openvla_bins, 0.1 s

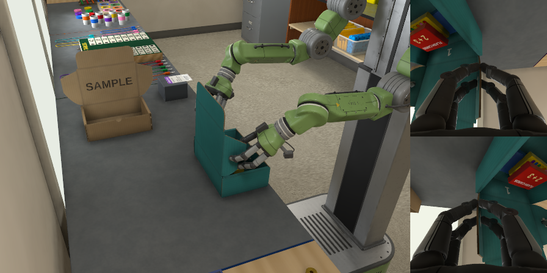R -6 -68 1263, -49 87 -5, 73 37 -57, 0, tips 19 -7 146, 18 6 145, -18 9 145, -18 -4 145. L 92 67 1054, -74 54 40, -6 54 -84, 0, tips 18 8 146, 18 -4 145, -18 -7 146, -18 5 146. Base. Camera 1534, 0 -84 -55

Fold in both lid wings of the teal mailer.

130 129 127 127 139 139 1 128 128 128 128 128 128 128 128 128 128 128 128 129 127 131 128 113 126 1 128 128 128 128 128 128 128 128 128 128 128 128 128 128 128
